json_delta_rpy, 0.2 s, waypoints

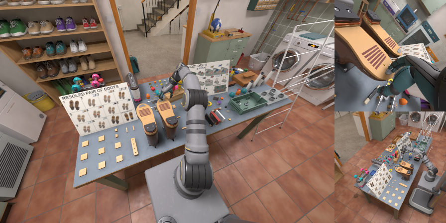R 547 -80 203, 0 1 -100, 0 100 1, 54, tips 12 6 104, 18 73 105, 3 73 104. Base. Head -22 50. Camera 10 130 741, 60 -24 -76, -37 -93 0

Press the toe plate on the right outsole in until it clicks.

{"arm": {"position": {"x": -1.3, "y": -0.3, "z": -16.4}, "rotation": {"roll": -0.7, "pitch": 0.5, "yaw": 0.0}, "thumb": {"thumb_x": 0.2, "thumb_y": -0.1, "thumb_z": 0.0}, "index": {"index_x": 0.8, "index_y": -0.1, "index_z": 0.3}, "middle": {"middle_x": 0.5, "middle_y": -0.1, "middle_z": 0.6}}, "base": {"forward": 0.0, "left": 0.1, "turn_left": 0.0}, "head": {"pan": 0.0, "tilt": -0.1}}
